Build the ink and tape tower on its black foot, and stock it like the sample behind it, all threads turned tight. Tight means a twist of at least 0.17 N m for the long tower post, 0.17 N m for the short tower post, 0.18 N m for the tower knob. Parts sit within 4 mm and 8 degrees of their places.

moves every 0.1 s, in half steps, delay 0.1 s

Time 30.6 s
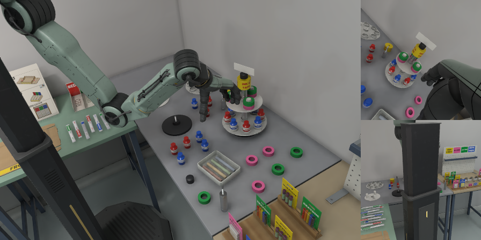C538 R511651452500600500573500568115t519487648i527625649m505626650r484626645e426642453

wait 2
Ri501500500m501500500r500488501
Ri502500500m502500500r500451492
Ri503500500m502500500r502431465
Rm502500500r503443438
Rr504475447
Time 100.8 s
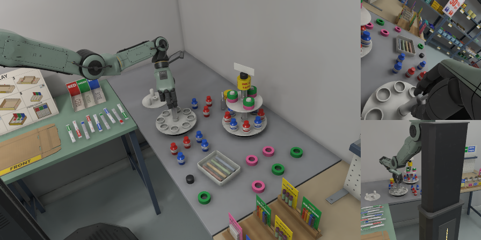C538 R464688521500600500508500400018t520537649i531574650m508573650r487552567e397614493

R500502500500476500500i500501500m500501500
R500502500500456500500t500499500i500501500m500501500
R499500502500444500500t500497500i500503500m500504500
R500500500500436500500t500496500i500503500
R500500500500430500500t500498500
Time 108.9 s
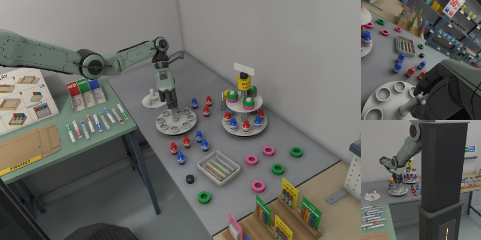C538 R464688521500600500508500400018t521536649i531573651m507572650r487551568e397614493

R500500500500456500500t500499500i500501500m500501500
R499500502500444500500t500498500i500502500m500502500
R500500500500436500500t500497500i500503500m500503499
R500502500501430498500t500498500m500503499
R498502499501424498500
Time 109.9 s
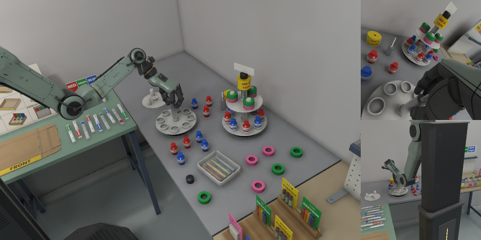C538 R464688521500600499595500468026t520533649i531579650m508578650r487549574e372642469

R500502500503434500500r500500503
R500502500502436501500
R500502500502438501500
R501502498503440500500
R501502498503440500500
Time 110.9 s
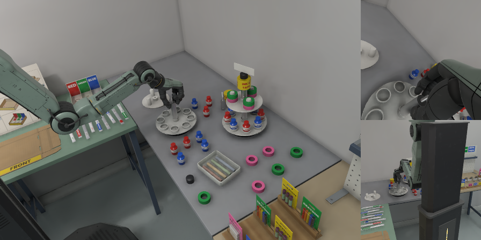C538 R464688521501600500563500577026t520534649i531579650m508579650r487548579e373645455

R503500500502432501500
R501502498500430500500
R500500500499426502500
R500500500500424503500
R500498500500422503500
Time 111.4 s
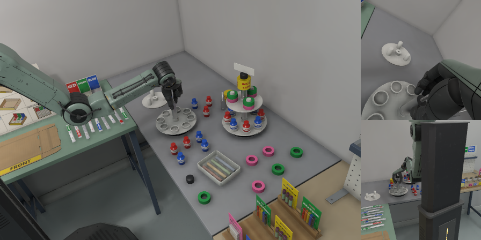C538 R464689521501600500503500600026t520534649i531579650m508579650r487548579e389637458

R500498500499428502500
R500498500499438502500
R500498500499442502500
R500498500499448502500
R500498500499458502500
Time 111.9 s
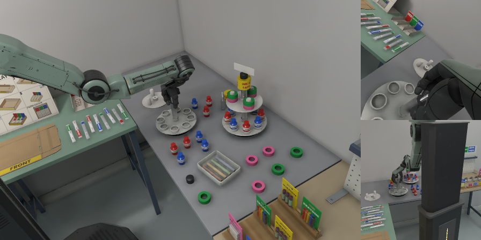C538 R464689521500600500442500581026t520534649i531579650m508579650r487548579e408621466

R498498499500476500500
R498498499500492500500
hold
hold
Rt500501500i500497500m500499500
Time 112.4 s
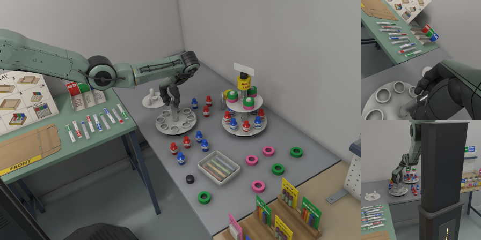C538 R464688521500600500426500568026t520534649i531579650m508579650r487548579e414612470

Rt500505500i500494500m500496500
Ri500493499m500495500
Rt499500500i500493499m500495500
R499500502i500498500m500495500
Rt500504499m500499500
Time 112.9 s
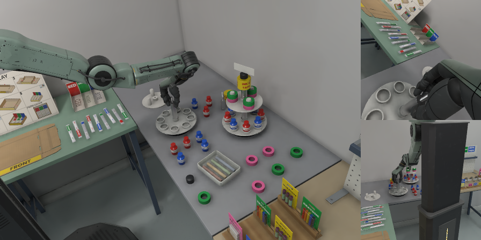C538 R464688521500600500427500568019t520535649i531573650m508574650r487548579e414612470

Rt501516496i499495498m500496498r500500498
Rt502523493i498491496m499493496r500500496
Rt502523493i498490496m499492496
R499500502500516500500t502524492i498489496m499491496r500500497
R499500502500538500500t503526492i498488496m500490496r500500497
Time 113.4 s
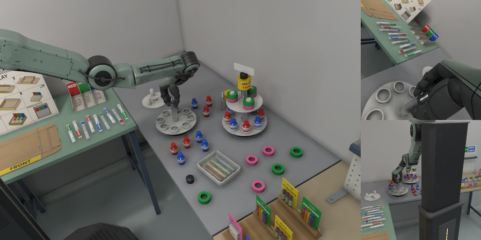C538 R464688521500600500427500568016t520537649i531572650m508572649r487549576e414612470

R499500502500550500500t503527491i498487496r500500497
R499500502500558500500m500490495r500501497
R499500502500564500500i498487495m499489495r500501497
R499500502501568498500
R499500502501574498500r500501497
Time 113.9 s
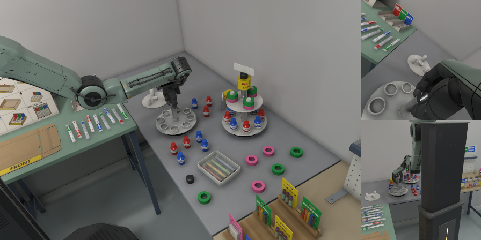C538 R464688521499600500472500596015t520537649i531571650m508572649r487550571e397632461

R499500502500578500500
R499502502500576500500
R499502502500572497500r500502499
R499502502500570497500
R500502503500568500500
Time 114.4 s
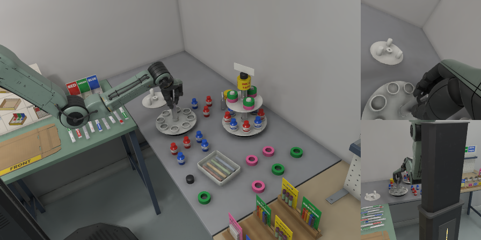C538 R464688521500600500534500594015t519537649i531571650m508572649r487551568e381641456

R500502503500564500500
R499502502498562499500
R499502502498562499500
R499502502500562500500
R499502502500562500500
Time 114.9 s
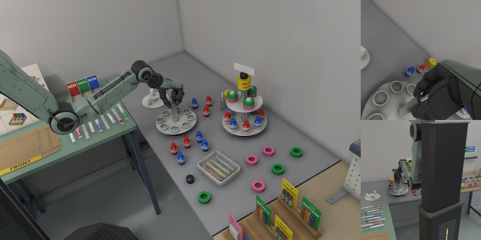C538 R464688521499600500581501558015t519537649i531571649m508572649r487552568e370646456

R499502502498564499500
R499502502498564499500
R499502502498564499500
R499502502498568499500
R499502502497572500500
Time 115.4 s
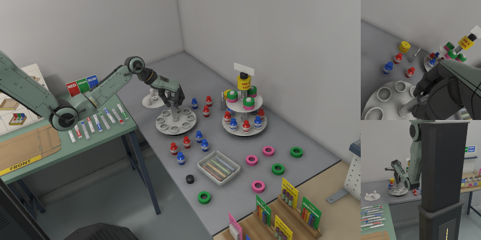C538 R464688521500600501600500496015t519538649i531571649m508572649r487552568e370644464

R500502500497574500500
R500502500497578500500
R500502500499580502500t506526491
R500502500499580502500
R500502500497576500500
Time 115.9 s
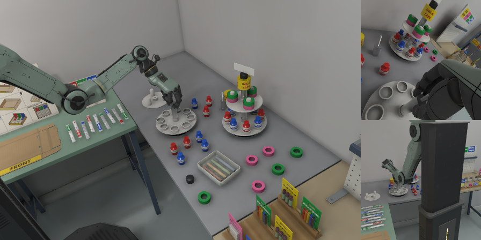C538 R464688521500600501577500436015t517538648i532571649m508573649r487552568e378637476

R500502500497568500500
R500502500500562500500t510526491
R500502500502556501500
R501500498500548503500t513525491m499486494
R501500498499536502500
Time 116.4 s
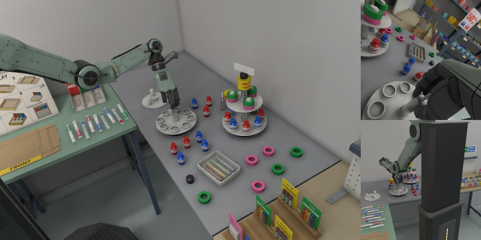C538 R465689522501600500525500403014t513539648i532569649m508574650r487552568e392620490

R498500499500520500500t516525491m499485493
hold
Rt518525491
hold
R500500500500500500500t519525491i496489496
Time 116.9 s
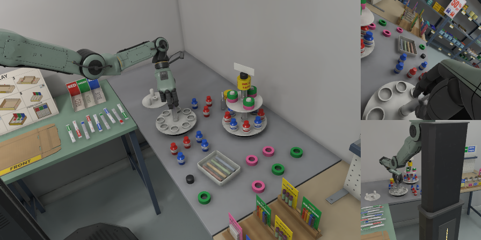C538 R465689522500600500509500400013t512540647i532568649m507574650r487552568e397614493

hold
Rt520525491
R498500499
Rt499519493m501485493
Rt489512496i499493498m501489496
